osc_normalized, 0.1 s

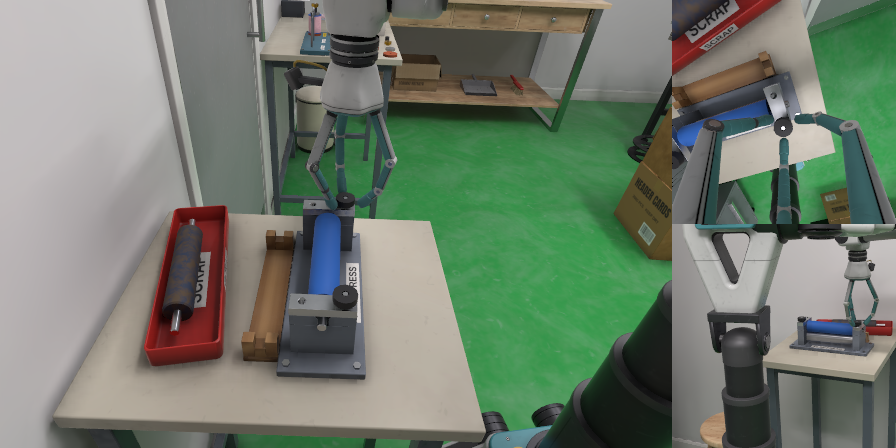R 464 -236 111, 0 0 -100, -84 -54 0, 37, tips 0 -25 199, 22 12 199, -22 13 199. Camera 569 295 468, -14 -79 -60, -99 14 3

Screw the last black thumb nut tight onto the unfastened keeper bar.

[0.000, 0.000, 0.000, 0.000, 0.000, 0.000, 0.57, 0.000, 0.000, 0.000, 0.000, 0.000, 0.000, 0.000, 0.000, 0.000]
